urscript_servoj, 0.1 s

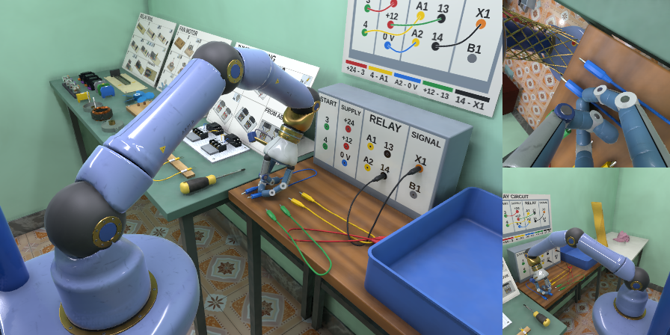R joints -14 57 -4 67 11 87 10, 510 128 15, -52 4 -86, 85 -5 -52, 13, tips 0 28 100, 7 -1 142, -8 -1 142. Torso joints 467. Base. Camera -34 -523 582, 53 68 -50, 78 -62 -2
servoj([-0.2406, 0.9956, -0.0749, 1.1667, 0.1965, 1.5142, 0.1809])
rq_move(232)
set_thumb([0.000, 0.028, 0.100])
set_index([0.007, -0.001, 0.142])
set_middle([-0.008, -0.001, 0.142])
set_torso([0.467])
set_base([0.000, 0.000, 0.0000])

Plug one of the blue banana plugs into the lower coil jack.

servoj([-0.2409, 0.9903, -0.0751, 1.1661, 0.1961, 1.5203, 0.1822])
rq_move(230)
set_index([-0.009, -0.003, 0.132])
set_middle([0.008, -0.002, 0.133])
set_base([0.000, 0.000, 0.0001])
